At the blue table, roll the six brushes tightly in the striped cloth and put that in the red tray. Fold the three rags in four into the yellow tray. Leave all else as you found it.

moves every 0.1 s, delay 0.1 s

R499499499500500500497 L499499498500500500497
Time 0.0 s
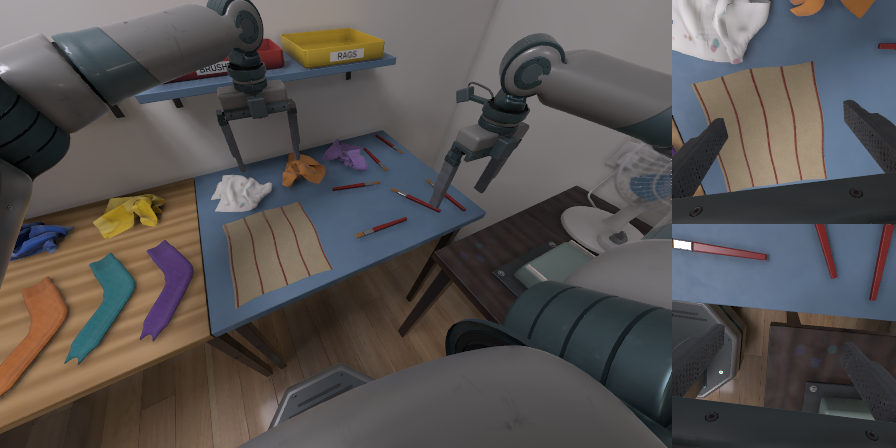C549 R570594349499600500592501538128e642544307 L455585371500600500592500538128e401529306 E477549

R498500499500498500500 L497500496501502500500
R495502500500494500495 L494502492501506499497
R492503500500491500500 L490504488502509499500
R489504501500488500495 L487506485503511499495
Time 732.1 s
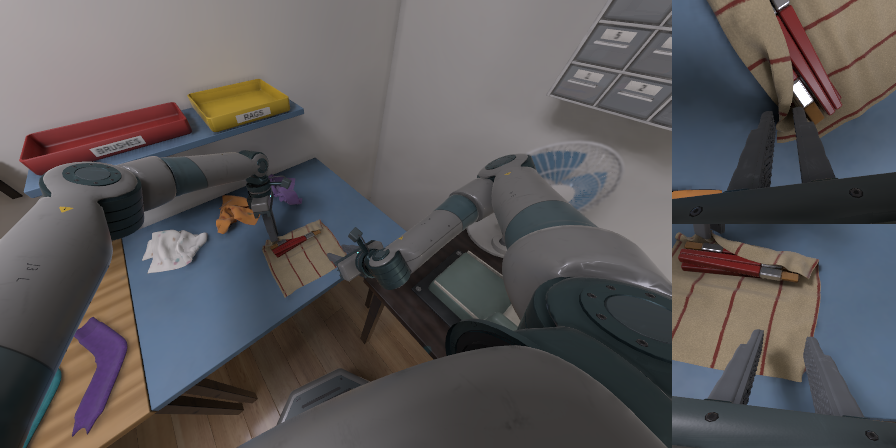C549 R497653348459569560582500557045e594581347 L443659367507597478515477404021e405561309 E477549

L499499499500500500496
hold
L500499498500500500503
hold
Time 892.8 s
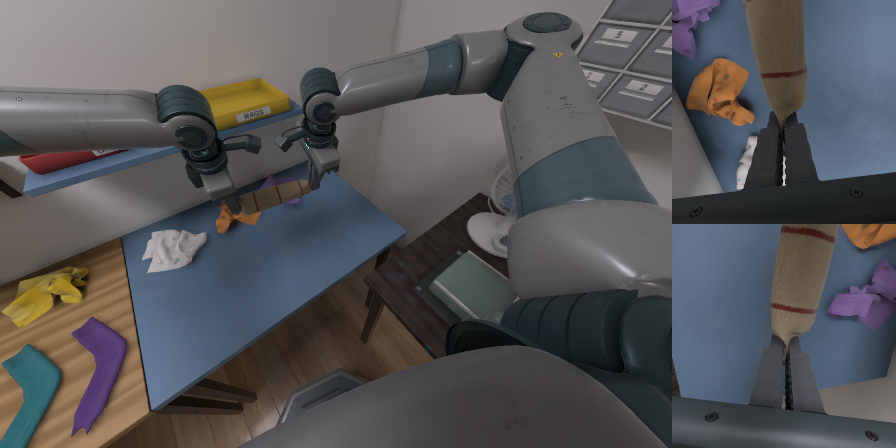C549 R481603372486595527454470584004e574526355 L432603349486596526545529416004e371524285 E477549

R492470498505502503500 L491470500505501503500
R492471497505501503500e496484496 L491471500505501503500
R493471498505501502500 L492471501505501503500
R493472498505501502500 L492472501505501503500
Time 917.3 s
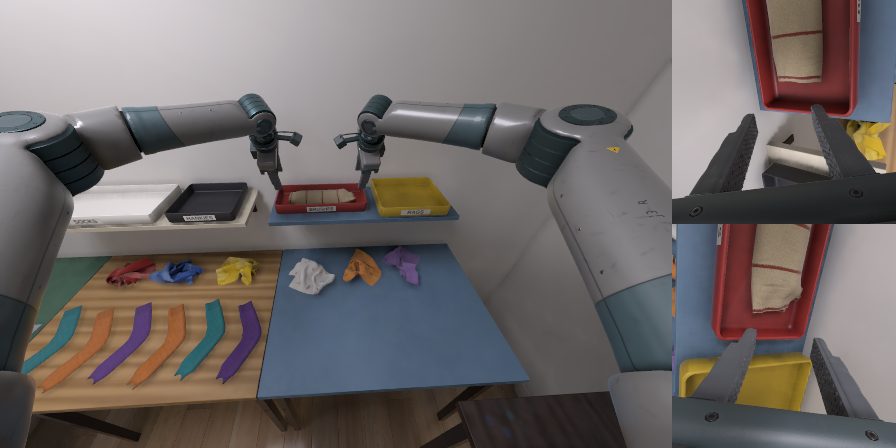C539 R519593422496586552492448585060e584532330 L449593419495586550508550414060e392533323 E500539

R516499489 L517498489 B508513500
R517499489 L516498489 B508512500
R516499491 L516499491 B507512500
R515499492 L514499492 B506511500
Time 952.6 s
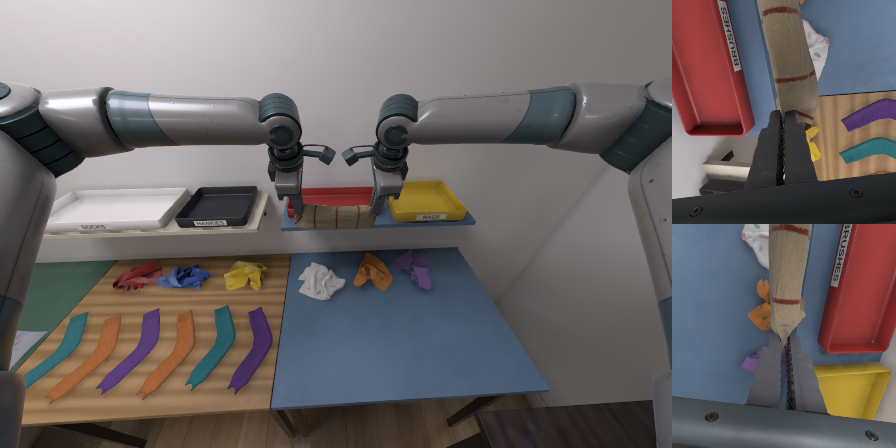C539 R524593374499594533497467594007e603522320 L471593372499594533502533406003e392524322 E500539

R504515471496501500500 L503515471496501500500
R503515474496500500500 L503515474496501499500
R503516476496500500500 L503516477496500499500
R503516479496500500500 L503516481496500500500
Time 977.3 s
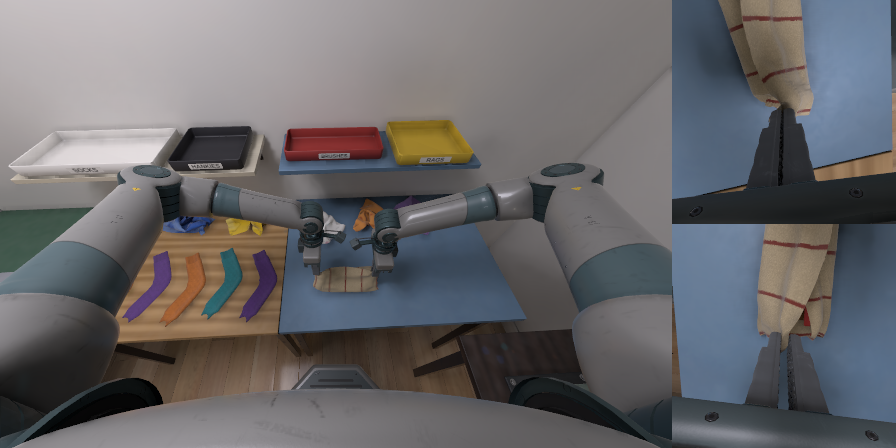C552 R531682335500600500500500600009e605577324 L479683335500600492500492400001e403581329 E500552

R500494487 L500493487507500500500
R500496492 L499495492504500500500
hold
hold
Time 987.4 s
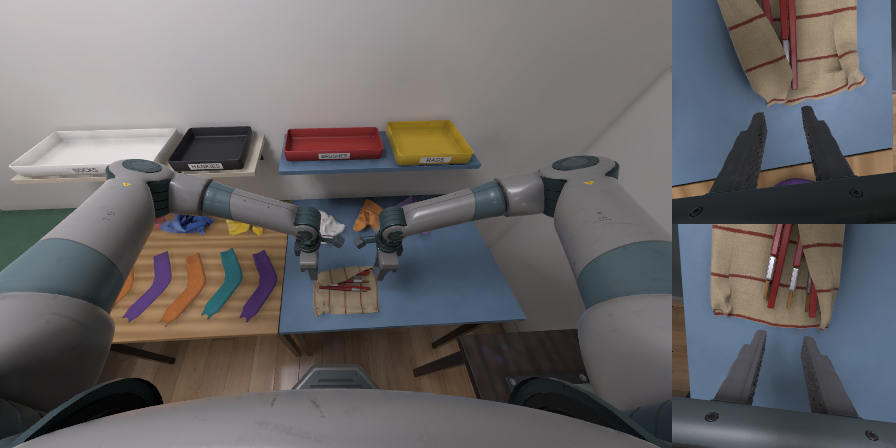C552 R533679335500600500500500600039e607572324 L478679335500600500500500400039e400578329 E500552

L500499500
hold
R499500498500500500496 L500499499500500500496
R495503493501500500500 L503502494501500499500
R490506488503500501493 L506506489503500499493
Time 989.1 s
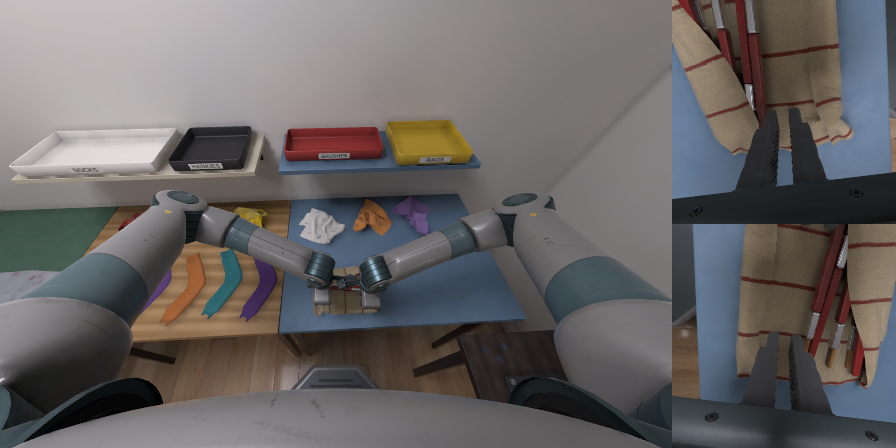C552 R520697319497599514501486599012e597594322 L488697322503599514500514401012e409596326 E500552

R500509499 L500509499
R500507499 L500507499
hold
hold
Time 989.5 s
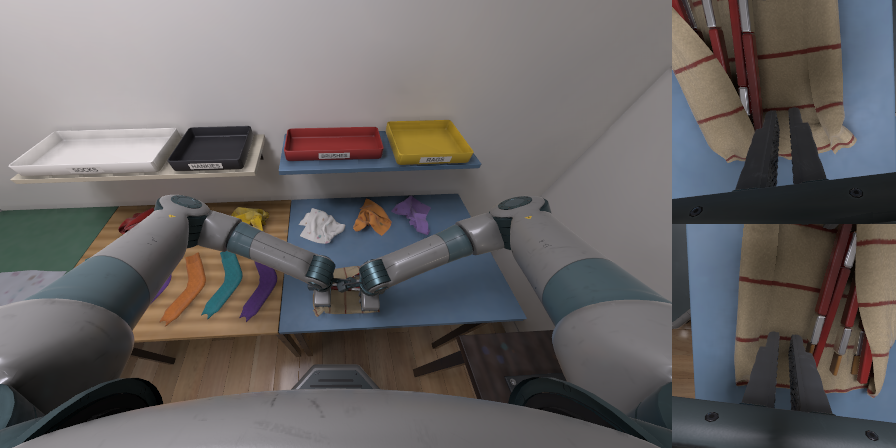C552 R520701319497599514501486599012e596596321 L488701322503599514500514401012e410598325 E500552

hold
R500501500500500500504 L499500500500500500503
R500500501499500500509 L499500501499500500507
R500501502498500500500 L499500501
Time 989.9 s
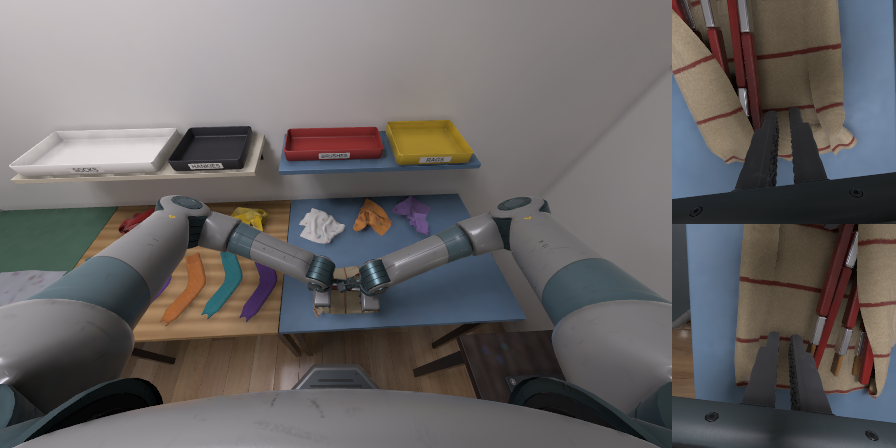C552 R520701320497599514500486599015e596596321 L488701322503599514500514401015e410599325 E500552

R500501502497500500504 L500500502498500500503
R500501503 L500500502498500500500
R500501502498500500504 L500500502498500500503
R500501503 L500500502498500500500
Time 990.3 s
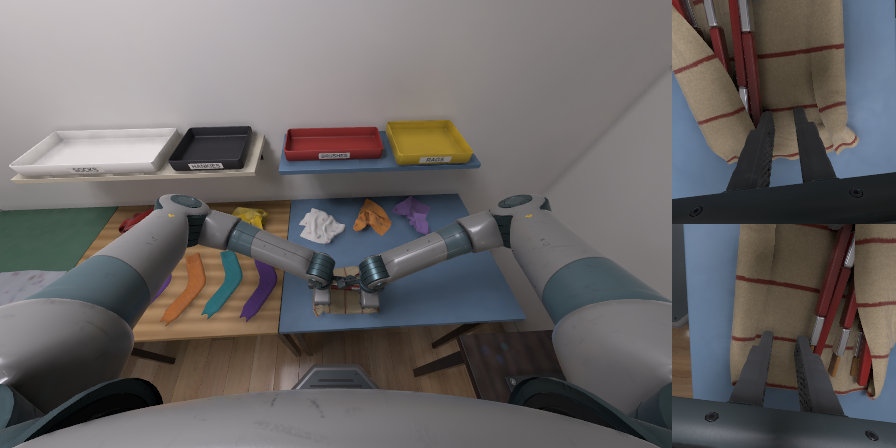C552 R520701320497599511500489599025e596595322 L488701323503599512500512401022e410598325 E500552

R500501502498500500504 L500500502499500499504
R500501503 L500500502499500499500
R500501503499500500505 L499500502499500500503
R500501503 L499500502499500500500
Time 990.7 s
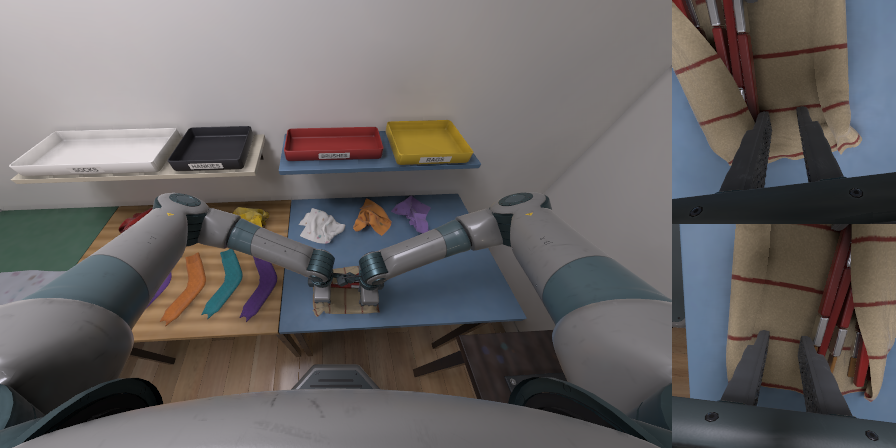C552 R520701321497600508500492600033e596594322 L488701324504599509500509400029e410597326 E500552

R500501502499500500504 L500500502499500500503
R500501503 L500500503
R500501502500500500504 L500500502500500500504
R500500503500500501500 L500500502500500500500
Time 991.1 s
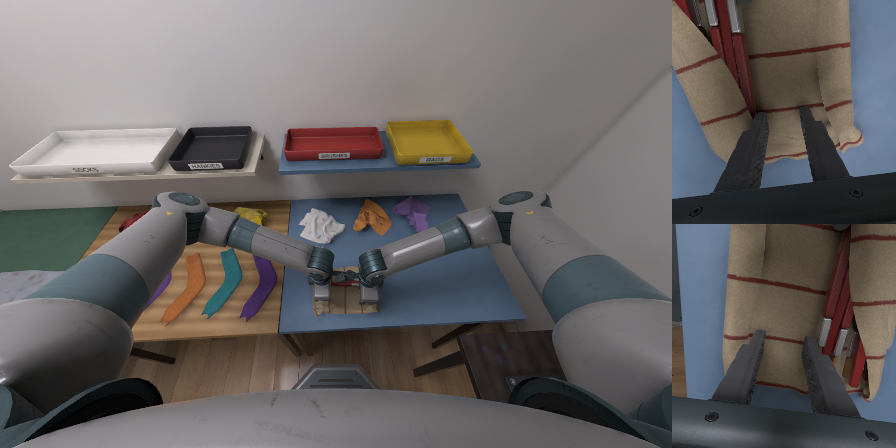C552 R520701322497600506501494600041e596593323 L488701324504600508500508400035e410597326 E500552

R500501503500499501504 L500500502500500500503
R500501503 L500500503
R500501503500500500504 L500500503500500500503
R501501503
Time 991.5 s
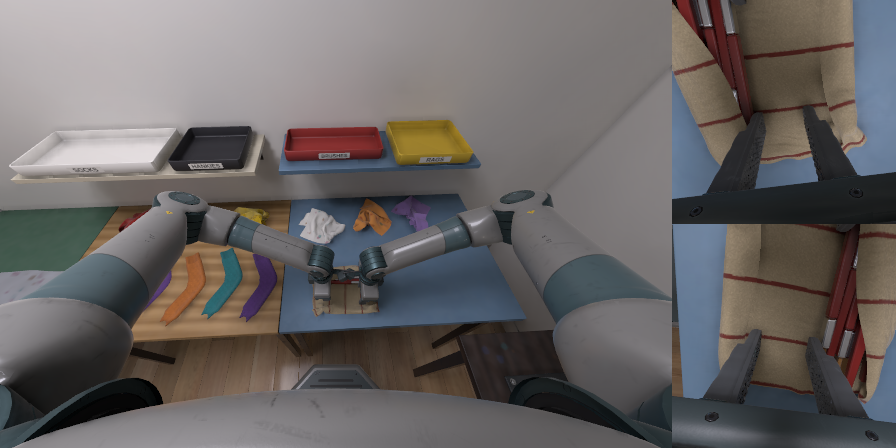C552 R520701324496600506500494600050e596593323 L488701325503600507500507400042e410596326 E500552

R501501503500500500504 L500500502499500500504
R500501503 L500500502
R500501503500500500504 L500500502500500500503
R500500503 L500500502
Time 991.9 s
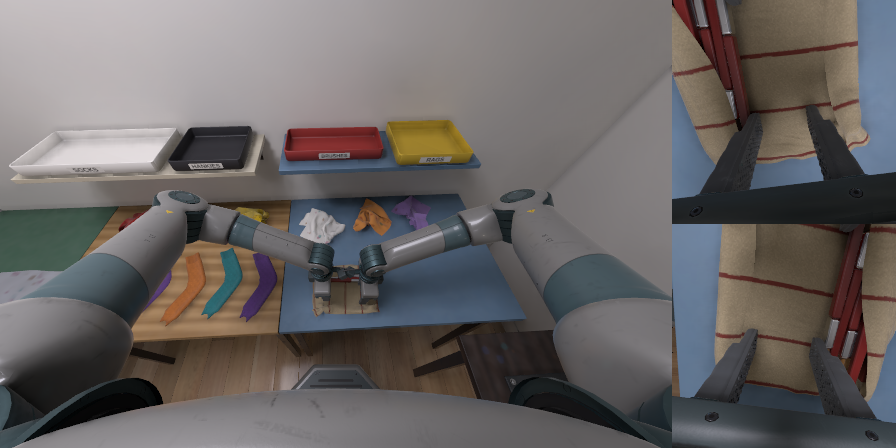C552 R520701325496600505500495600058e596592323 L488701326503600506500506400049e410596326 E500552

L500500502500500500500
R500500501
hold
hold
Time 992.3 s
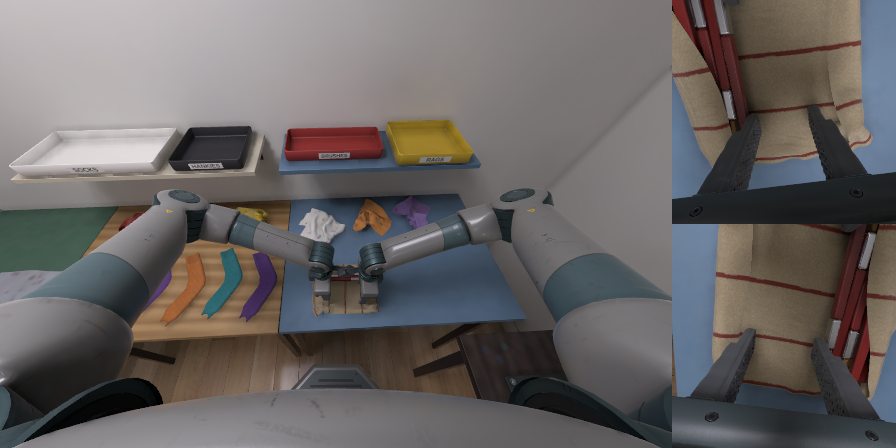C552 R520701325496600504500496600062e596592323 L488701327503600505500505400052e410596326 E500552

hold
R500499499 L500498498
R500498498500500500496 L500497497500500500497
R500495497 L500495496500500500497
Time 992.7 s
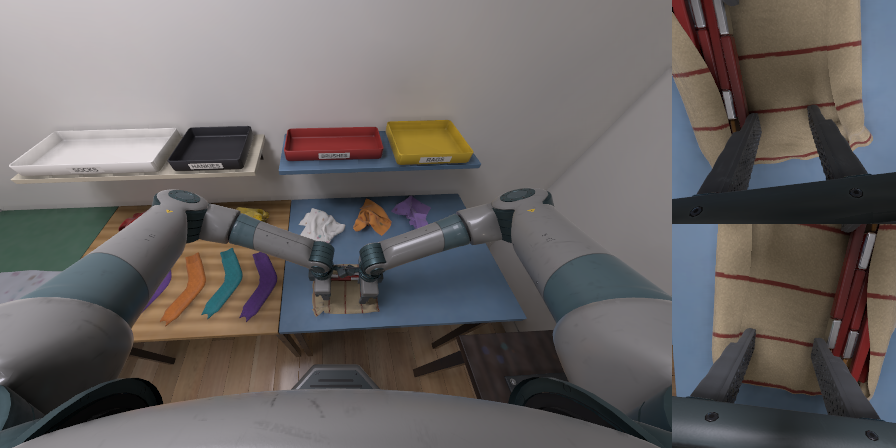C552 R520701325496600504500496600062e596592323 L488701327503600505500505400052e410596326 E500552

R501492497500500499496 L499492497
R504487500499500499500 L496487500499500500500
R508482504498500498496 L493482504497500501497
R513477511497500497500 L489478509496500502500e496477508
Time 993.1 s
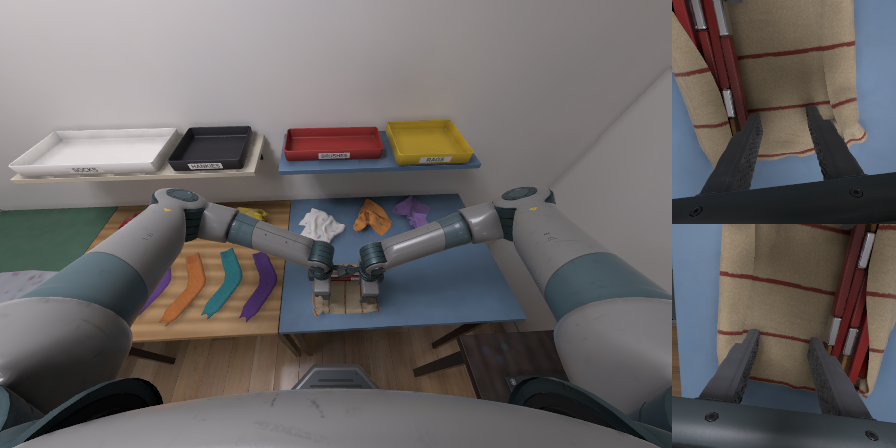C552 R521699325497600504500496600054e596590324 L487699326503600505500505400049e409594327 E500552

R516476516497500497500 L486476514496500503500e495475508
R517478522 L485479519
R517482525499500499496e509477503 L485484523
R516485530 L486487528
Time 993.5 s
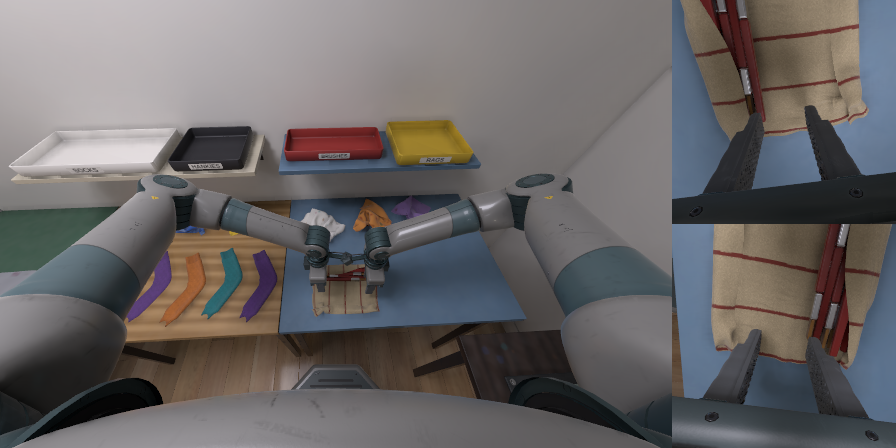C552 R526691330500600501500499600050e599583325 L483691331500600500500500400046e407586329 E500552

R515487533 L486489530
R513490531 L488490528
R511492526500500500500 L491493523
R507495515 L494495514
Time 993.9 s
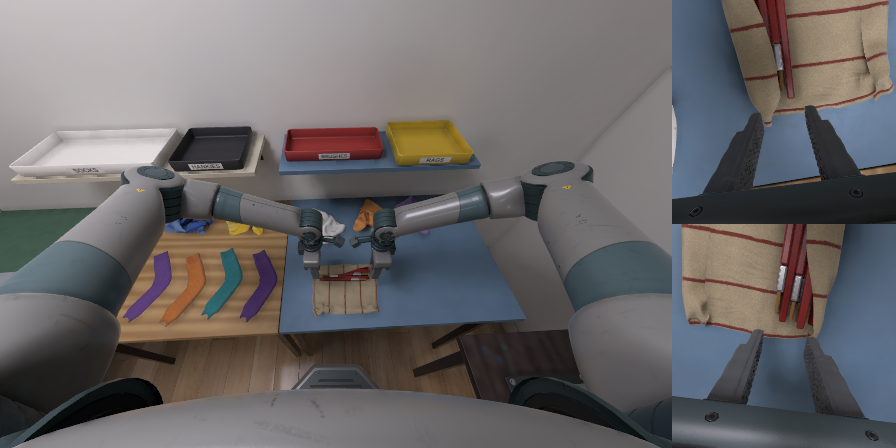C552 R532687342500600500500500600046e602576325 L478688341500600500500500400046e403582329 E500552

R503497506
hold
hold
R499505502500500500494 L500505500500500500495
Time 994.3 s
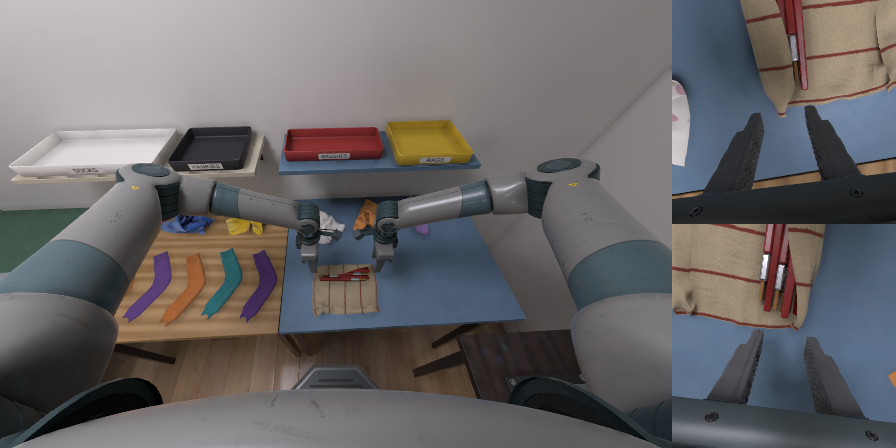C552 R533686346500600500500500600046e603575325 L477686345500600500500500400046e402580329 E500552

R498511504500500500490 L499511502500500500492
R498516505 L499516503
R499518505 L499517503
R499516504 L500516501
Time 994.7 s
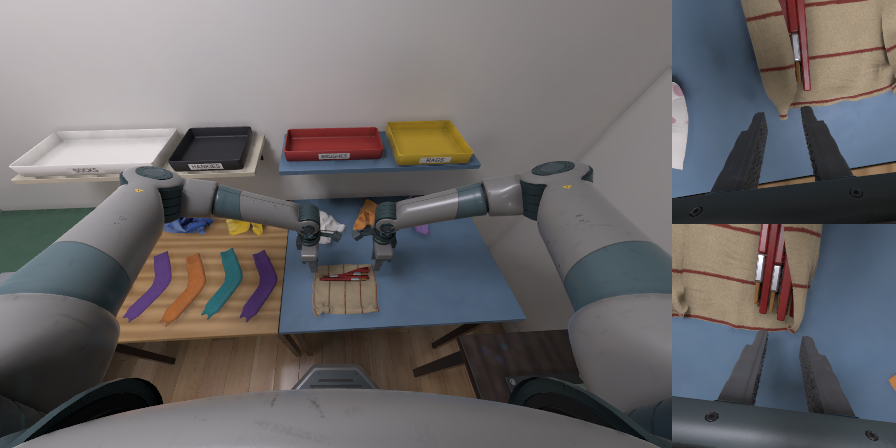C552 R533689347500600500500500600036e602577326 L477690346500600500500500400038e403583329 E500552

R499514502501500500497 L500513499
R499512500 L500511499
R500511500 L500510498
R500509500500500500500 L500509499e506504501
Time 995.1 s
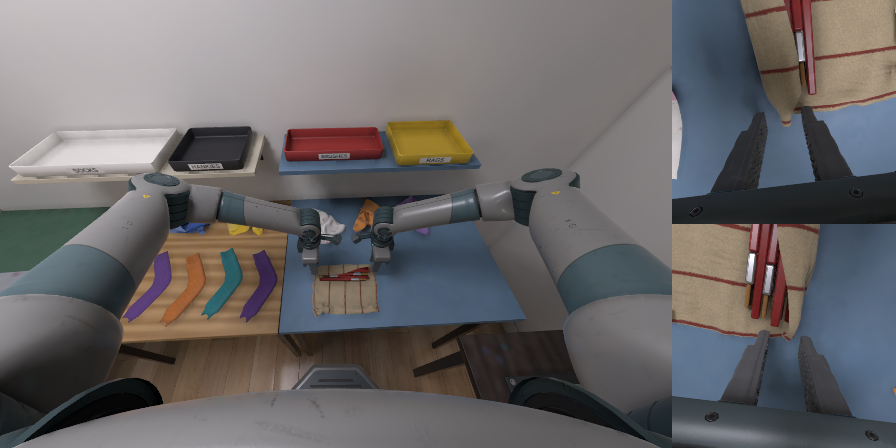C552 R533695348500600500500500600033e600581325 L477695346500600500500500400038e404586328 E500552

R500507500e494503502 L499507500
R500504499 L499503500
hold
hold
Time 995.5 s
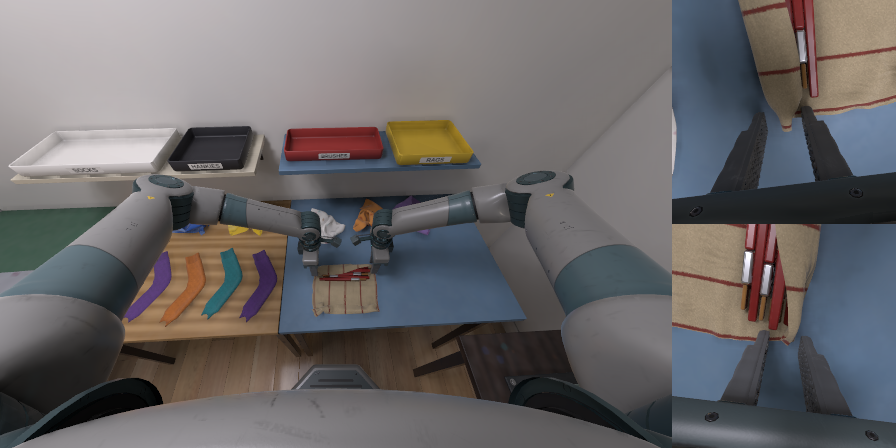C552 R533698349500600500500500600033e598582325 L476698347500600500500500400038e405587328 E500552

hold
R499500499500500500495 L500500499500500500492
R499501499500500500490 L500501499500500500486
hold
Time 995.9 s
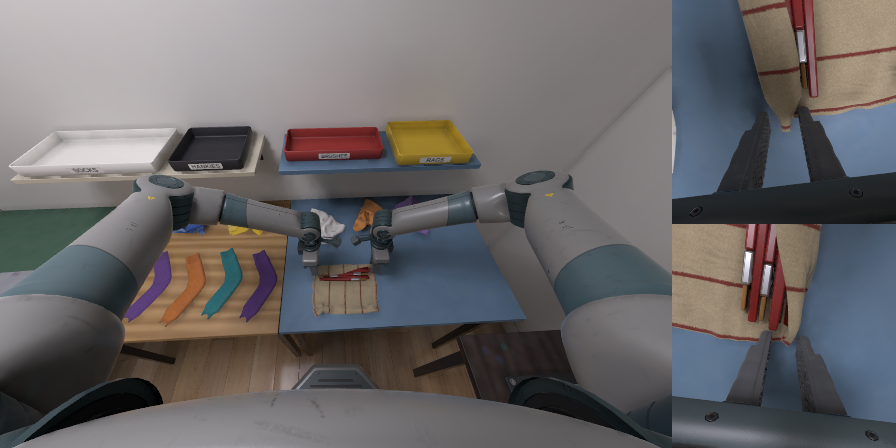C552 R533698349500600500500500600022e598582326 L476698347500600500500500400024e405587328 E500552

hold
R499499499500500500495 L500499499500500500493
hold
hold
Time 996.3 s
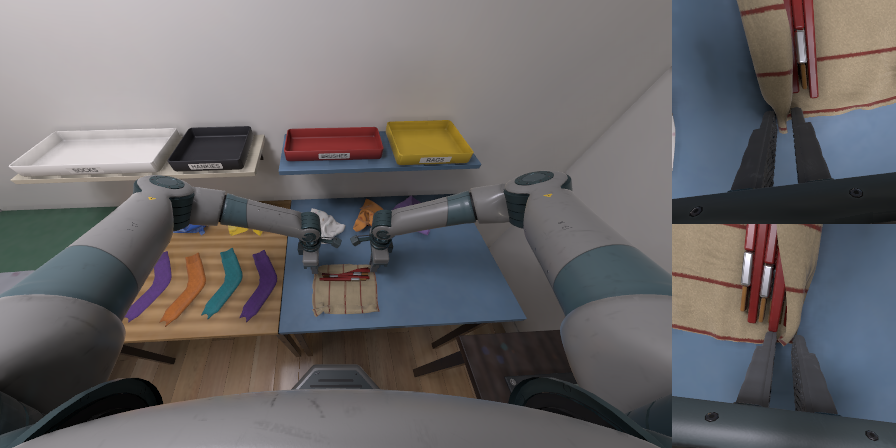C552 R533698349500600500500500600018e598583326 L477699346500600500500500400017e406587328 E500552

hold
R500499499501500500494 L500499499500500500494
hold
hold
hold
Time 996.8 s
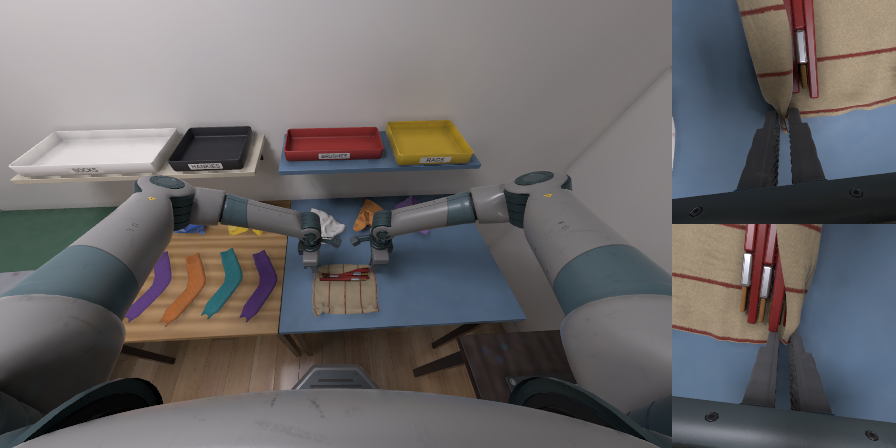C552 R533698349500600500500500600012e598583325 L477699346500600500500500400011e406587328 E500552

R500499499500500500494 L499499499501500500494
R500499499500500500494 L499499499501500500494
R500499499500500500495
hold
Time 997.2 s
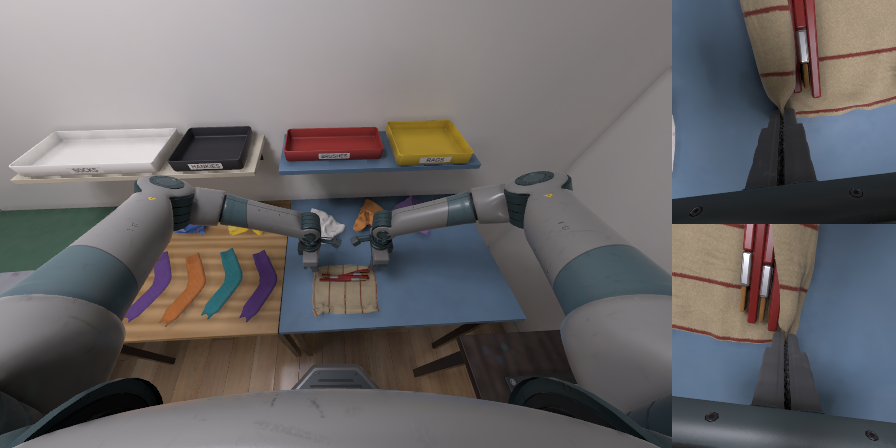C552 R533698349500600500500500600002e598583325 L476698346500600500500500400002e406587328 E500552

hold
hold
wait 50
R500496499502500500500 L500497499502500500500
R500493499504500500500 L500495499504500500500
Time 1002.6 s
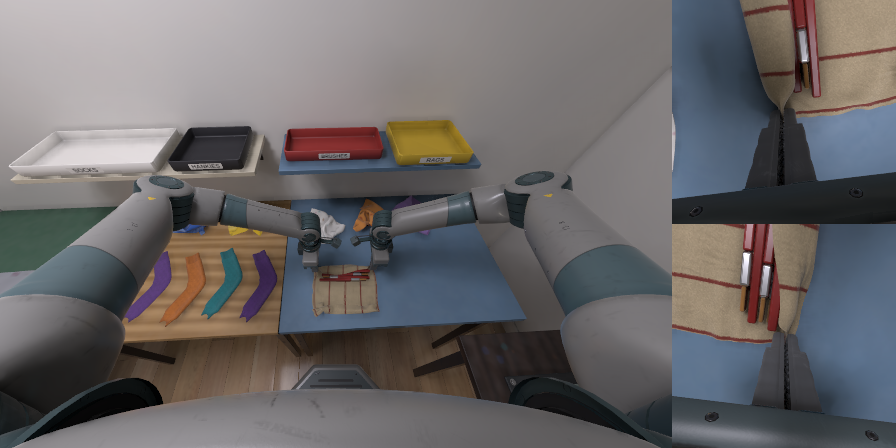C552 R533698349500600500500500600002e598583325 L476698346500600501500501400002e405587328 E500552

R500491498506500500500 L500493499506500500500
R501490498507500500500 L499492499507500500500
R501489498508500500500 L499492499508500500500
R501489498508500500500 L499492499508500500500
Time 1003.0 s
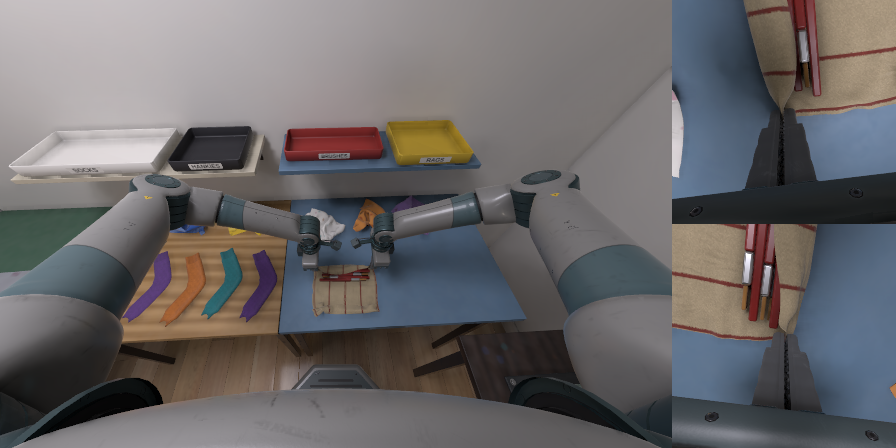C552 R533695348500600508500492600002e600581325 L476696347500600508500508400002e404586328 E500552

R500490497509500500500 L500493498509500500500
R500491496509500500500 L500493497509500500500
R500492495510500500500 L500493496509500500500
R500491494510500500500 L500493496510500500500
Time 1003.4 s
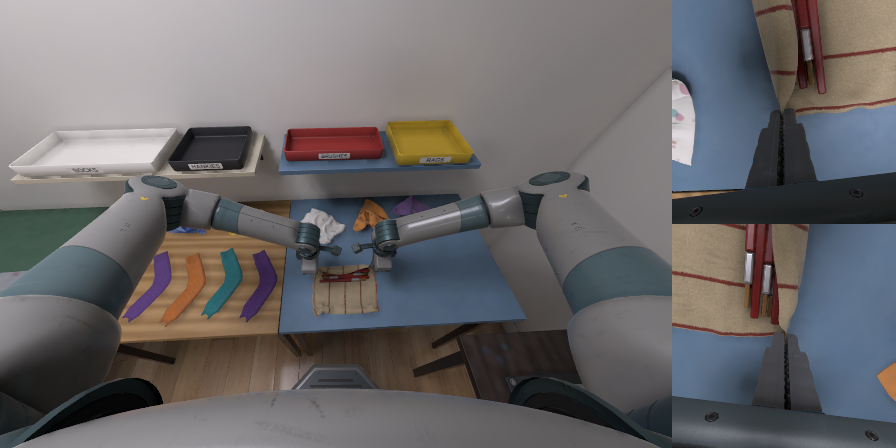C552 R533692348500598519500481598002e603581323 L476694346500598519500519402002e402586327 E500552

R500492494510500500500e503503497 L500494496510500500500
R500492494509500500500 L500494496509500500500
R500493495508500500500 L500495497508500500500
R500494495506500500500 L500496497506500500500
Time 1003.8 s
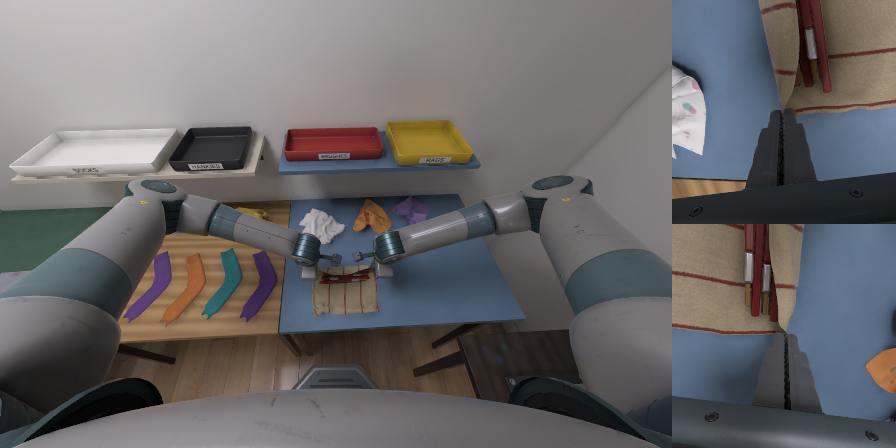C552 R533690346500595530500470595002e605582322 L476692345500595530500530405002e401588326 E500552

R500496497504500500500
hold
R499499499
hold
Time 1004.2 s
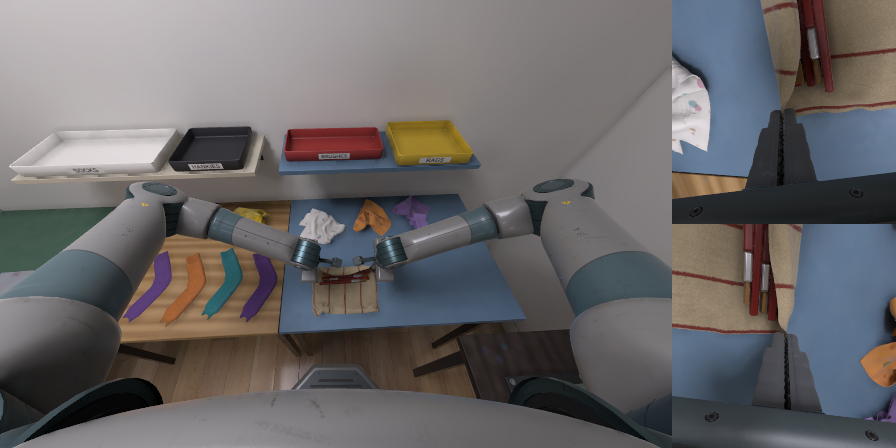C552 R533689345500594534500466594002e606584321 L476691345500594534500534406002e401590326 E500552

hold
hold
R500500497503500500500 L499499497503500500500
R501501494505500500500 L499500496506500500500e502505499
R502502491508500500500 L498501493508500500500
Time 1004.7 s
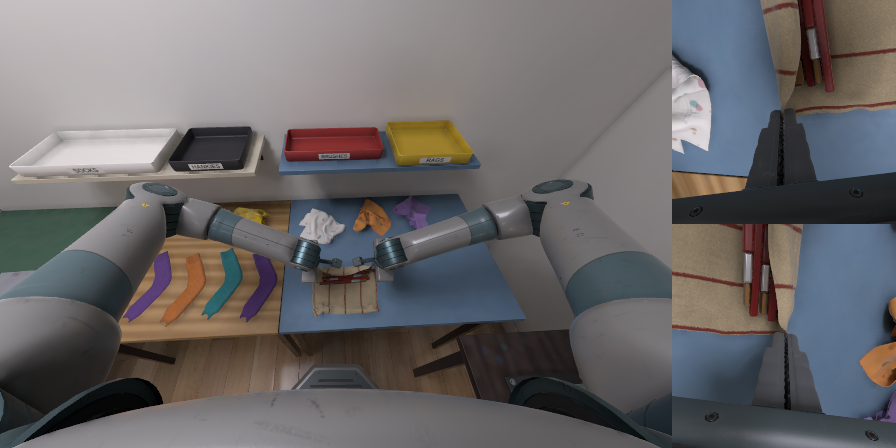C552 R533689345500593536500464593002e606584321 L476691344500593536500536407002e401590326 E500552

R501501490510500500500 L499501493510500500500
R501501490511500500500 L499501492510500500500
R500502489510500500500 L499502492510500500500
R500503489510500500500 L499502493510500500500
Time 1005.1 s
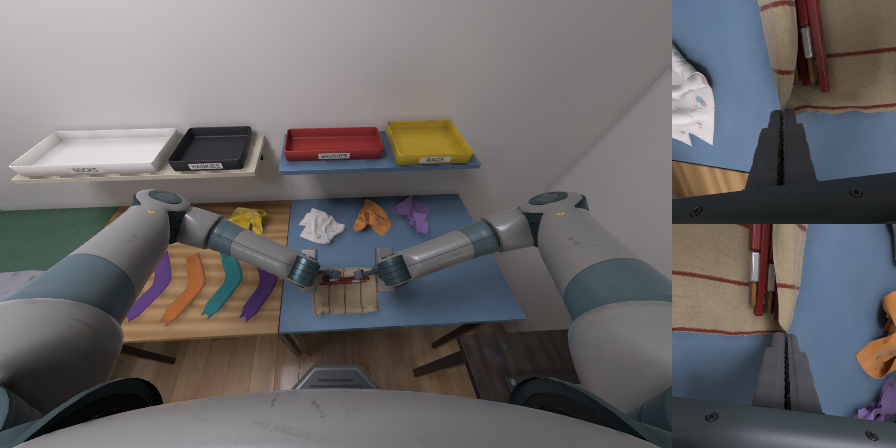C552 R534689342500589547500453589002e607589318 L476692342500589546500546411002e401594324 E500552

R500504490510500500500 L499503493510500500500
R500505490510500500500 L499503493510500500500
R500505490510500500500e495518493 L500504492510500500500
R500506489510500500500 L500504493510500500500
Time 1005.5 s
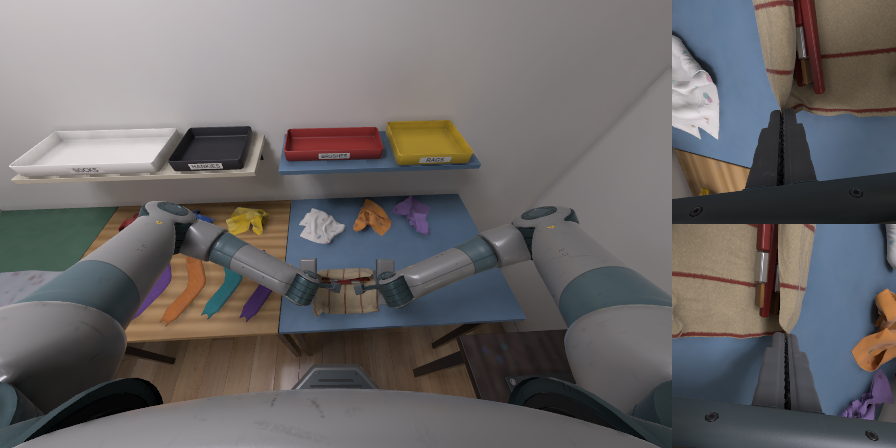C552 R534691338500582557500443582002e607597315 L476693340500582557500557418002e402600321 E500552

R500506490509500500500 L500504493509500500500
R500506491509500500500 L499504494509500500500e508513495
R500507492509500500500 L500505494509499500500e508514494
R499507492509500500500 L500505495509500500500e505517491
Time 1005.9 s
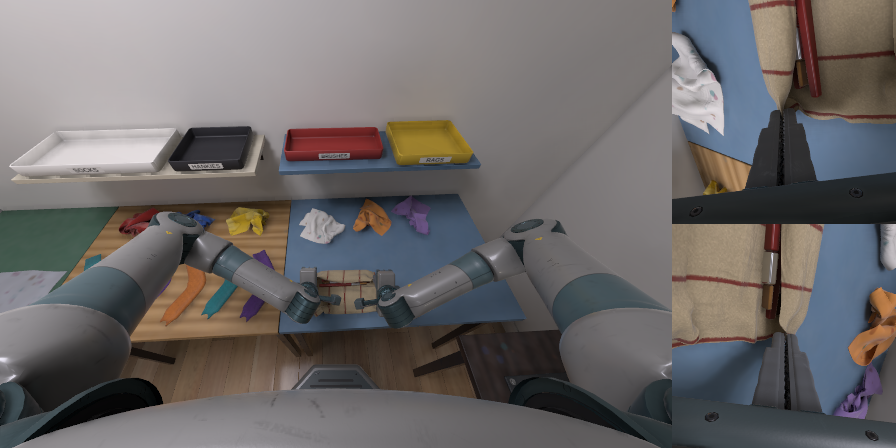C552 R534694335500575566500434575002e606603312 L476695338500575566500566425002e404606319 E500552

R499507493509500500500e498522485 L500505495508500500500e501520487
R499506493507500500500e501522483 L499504496507500500500e499519486
R500505495506500500500e503518483 L499503496506500500500e498516487
Re502511490 L500501498504500500500e498510491
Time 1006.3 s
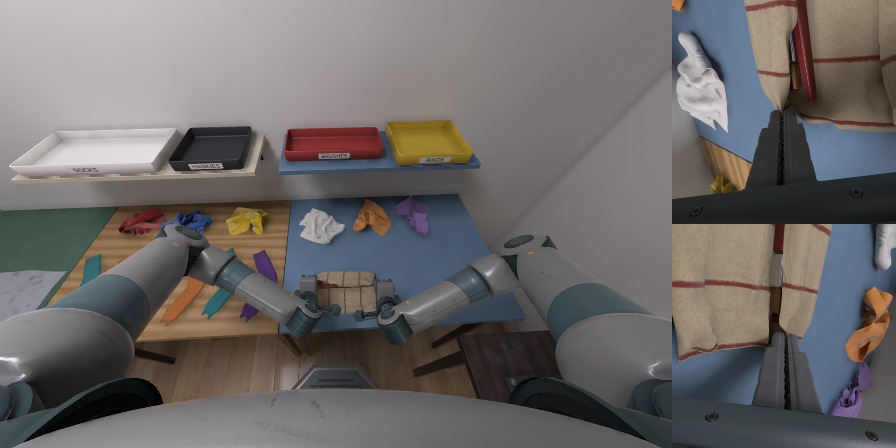C552 R534697333500569573500427569002e605611307 L476697337500569573500573431002e405612315 E500552

hold
hold
hold
R500499499500500500510 L499499499500500500505
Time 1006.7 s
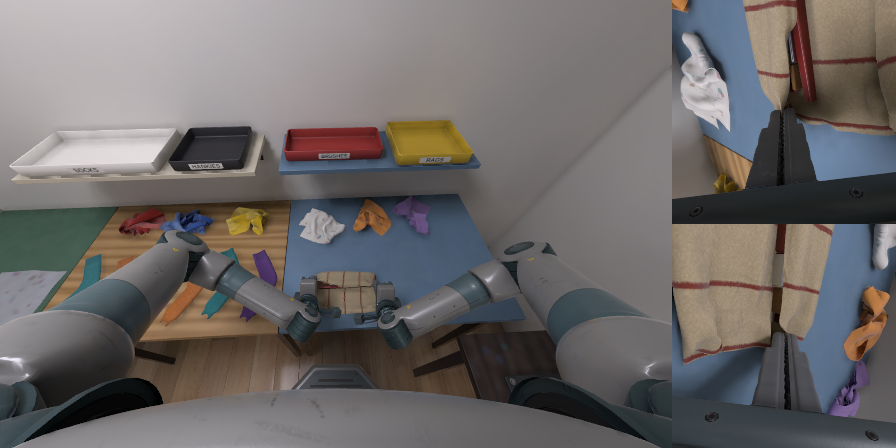C552 R534697333500567574500426567002e605614304 L476697337500567574500574433002e405615313 E500552

R500499498500500500506 L499499498
L499499498500500500508
L500500498
R501499498500500500510 L500499496
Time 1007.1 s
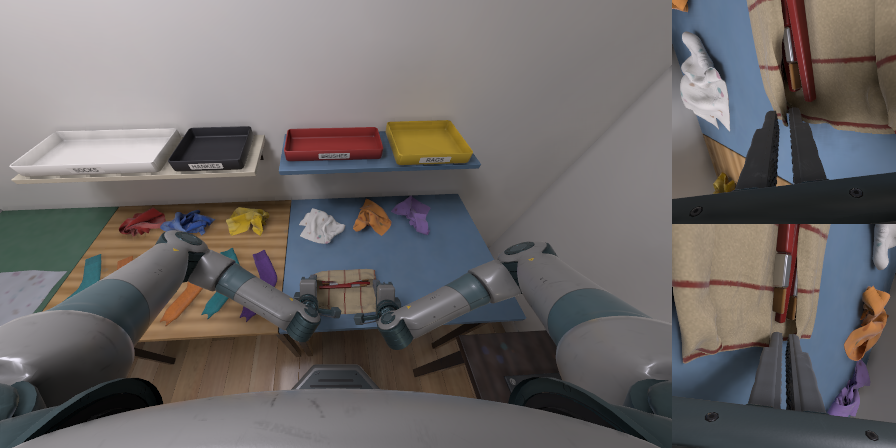C552 R534697333500567574500426567006e605614304 L476697336500567574500574433012e404615313 E500552

R503499497 L499499494
R505498495499500500503 L498498491499500500505
R507497493 L497498489
R507495493498500500504 L498497489498500500500
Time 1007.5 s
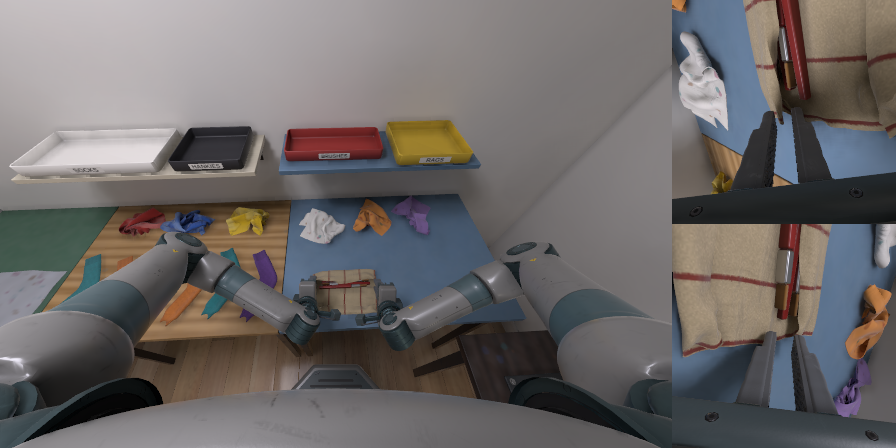C552 R535697332500568574500426568018e606614304 L475697334500567574500574433017e404616312 E500552

R506495494498500500500 L498496491498500500500
R504494496497500500505 L499495494497500500508
R501493497495500500500 L500494496495500500500
R499491499492500500507 L501492497492500500507
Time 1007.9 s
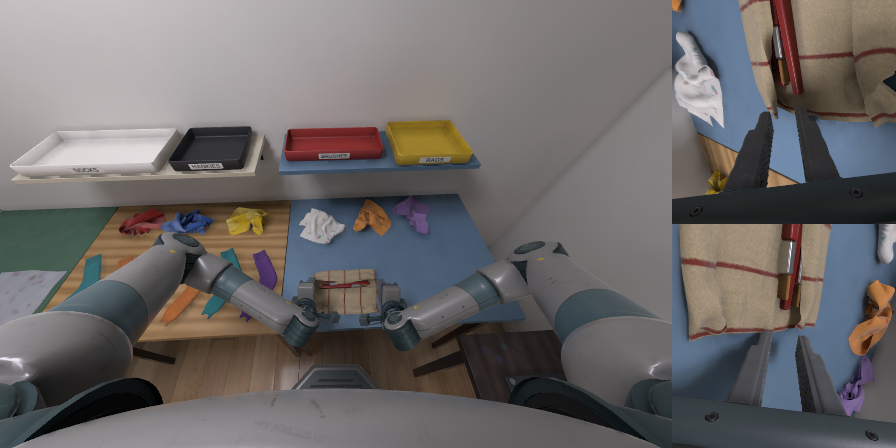C552 R537695330500570572500428570027e609612303 L475696332500570572500572430025e403616312 E500552

R497489500488500500500 L502490498488500500500e495481512
R495487501486500500508 L503488498486500500509e494477515
R494487500484500500500 L503487499484500500500e494474516
R494488500483500500508 L503487498483500500509
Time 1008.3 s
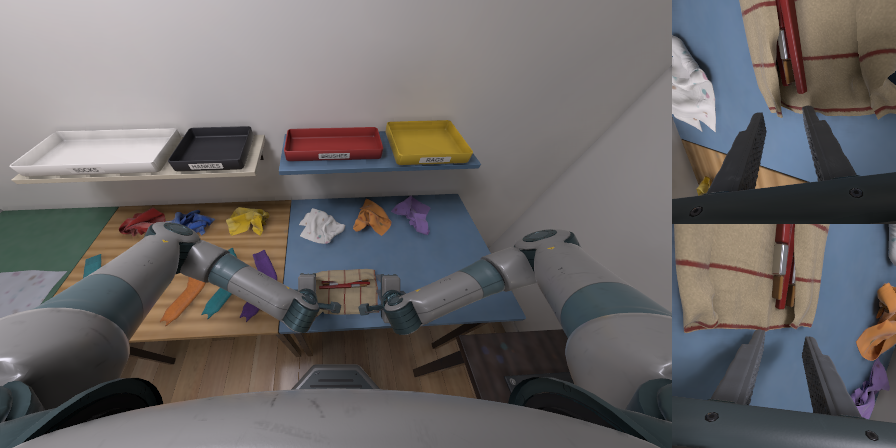C552 R536692330500580561500439580042e611606307 L476693331500580561500561420041e401610315 E500552

R494489501482500499500e498469520 L504489498482500500500
R493491502482500499510e496470520 L505491498482500500510
R491493503481500500500e494471519 L506493501482500499500
R490496505481500501513e493474517 L507494504481500499513
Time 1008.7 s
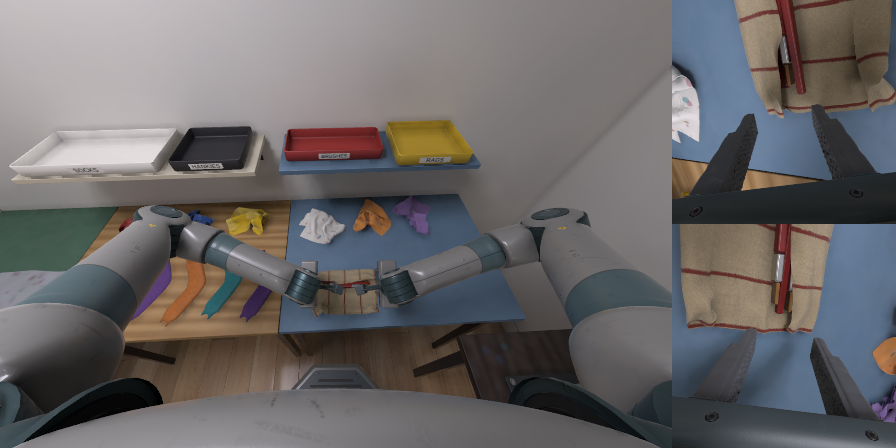C552 R534688331500591542500458591060e610596313 L477689331500591542500542409060e399601320 E500552

R488496507480500501500 L508495506480500499500
R487497508480500501511 L510495508480500498510
R487496508480500502500 L511495509480500498500
R488496507482500502506 L510495509482500498507
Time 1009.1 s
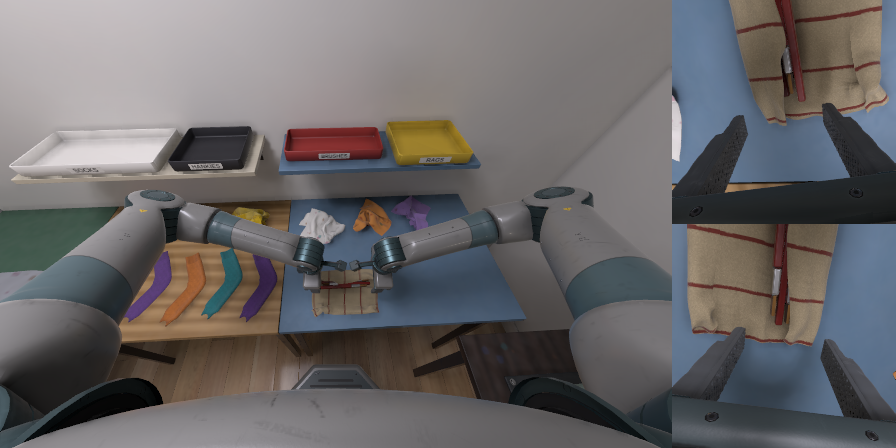C552 R530687333499598518500482598084e607587319 L480688333501598518500518402083e400593324 E500552

R489496506485500502500 L508495508485500498500
R493497504490500501500 L506496504490500498500
R496498501
hold
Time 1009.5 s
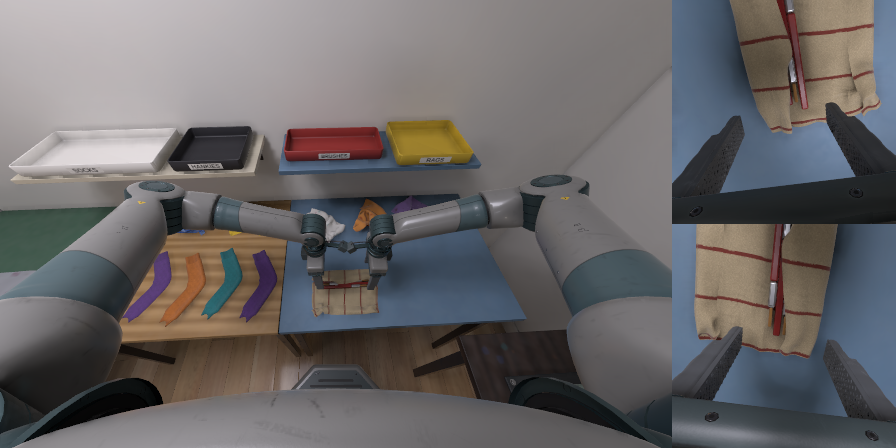C552 R526686336497600501500499600090e603583323 L483687336503600501500501400090e402589326 E500552

R499499499500500500500 L500499499
L500499499500500500500
hold
hold
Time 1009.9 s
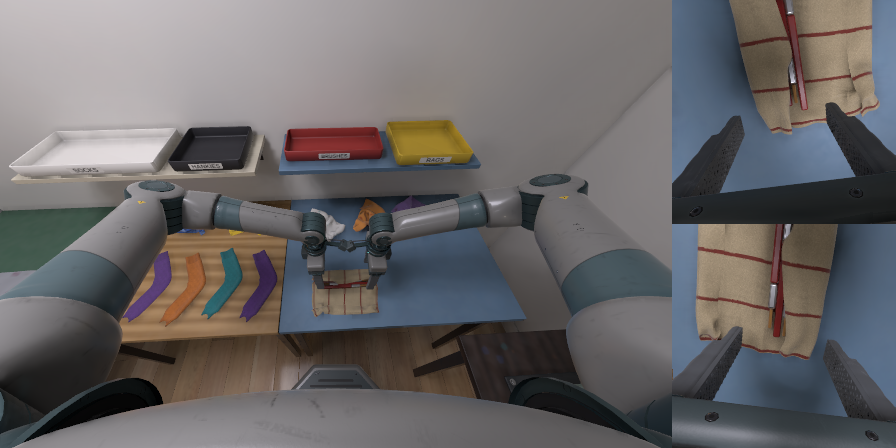C552 R526686336497600500500500600090e603582323 L483686336504600500500500400090e402589327 E500552

R495507502499500500504 L506507501500500500503
R490515504499500500506 L512515502499500500500
R486521505498500500500 L516522503
R487523505 L515523503498500500500
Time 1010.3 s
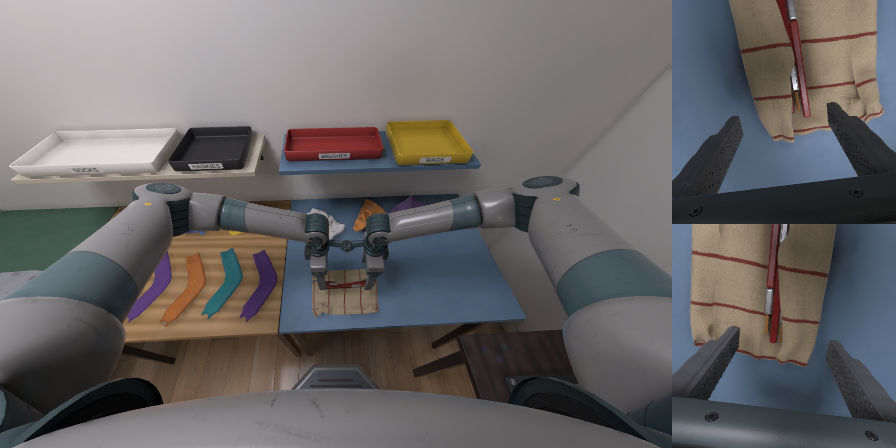C552 R524690337497600499500501600096e601584324 L486690337504600499500499400093e404591327 E500552

R492521503499500500500e485512502 L510521501e516511500
R496518500e490509501 L505517500
R499515499 L500514499
R500513498500500500497 L499513499500500500500
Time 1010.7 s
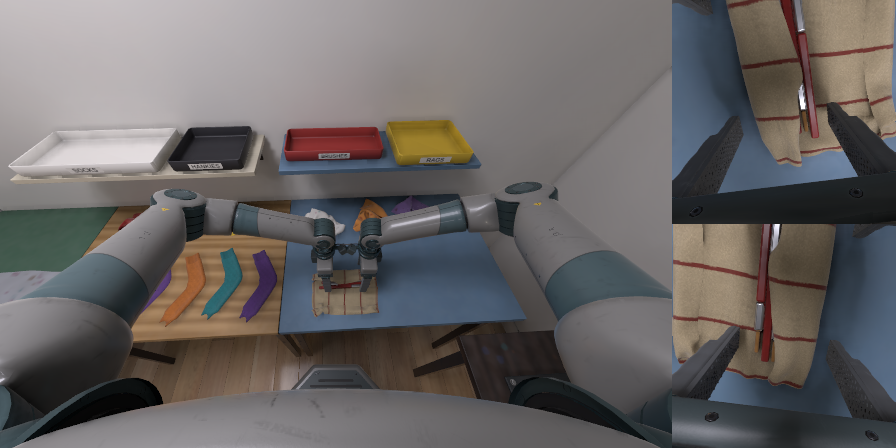C552 R521697338497600497500503600096e595588324 L489697337503600497500497400093e410595326 E500552

R500510499 L500510499
R499508499 L500508499
L500504499
R500502499
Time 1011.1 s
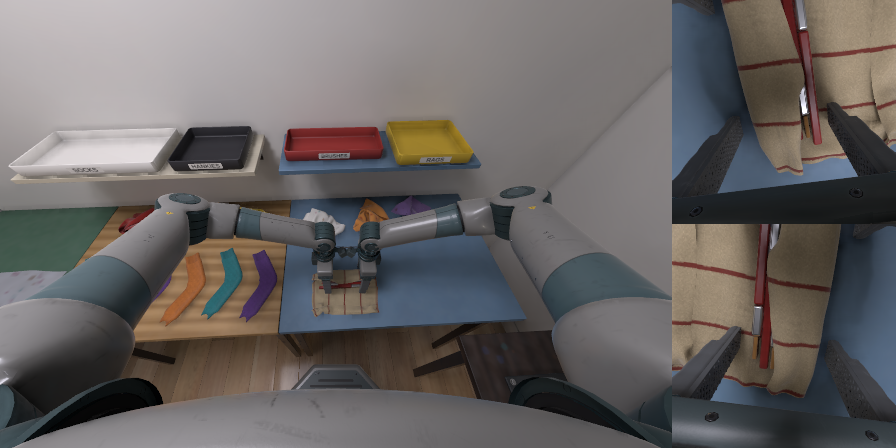C552 R521701338497600497500503600093e594591324 L489701337503600497500497400093e411597326 E500552

hold
hold
hold
R500499499500500500496 L500500499500500500496
hold
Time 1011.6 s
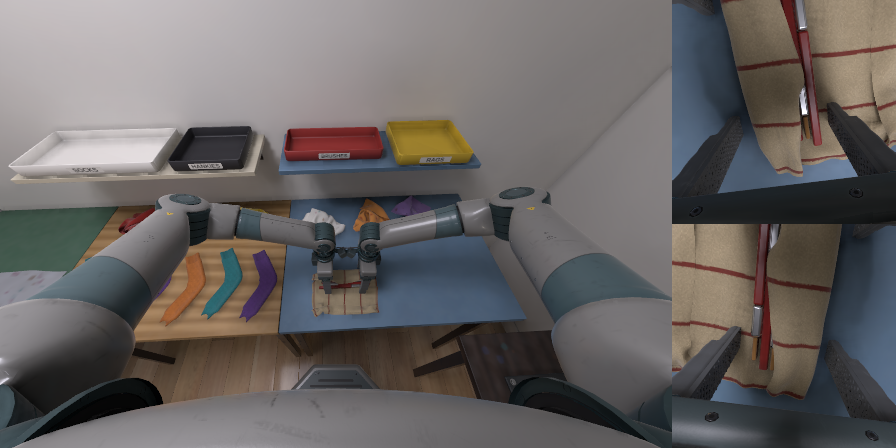C552 R521702338497600497500503600093e594592324 L489701337503600497500497400093e411598325 E500552

L500499500500500500496
R500499499499500500496
L499499500499500500496
R500499499500500500496
